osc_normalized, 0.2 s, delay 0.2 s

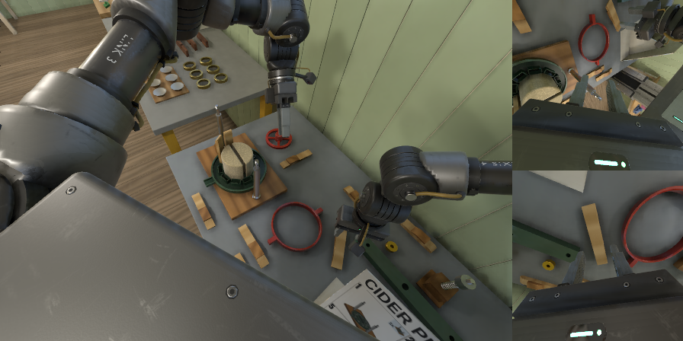R 407 -100 84, 0 0 -100, -16 99 0, 46. L 526 167 259, -52 -37 -77, -63 -45 64, 34. Base. Camera 114 34 684, 50 27 -82, 47 -88 0

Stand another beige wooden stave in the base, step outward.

[-0.006, -0.001, -0.129, 0.000, 0.000, 0.000, 0.17, 0.000, 0.000, 0.000, 0.000, 0.000, 0.000, 0.39, 0.000, 0.000, 0.000]
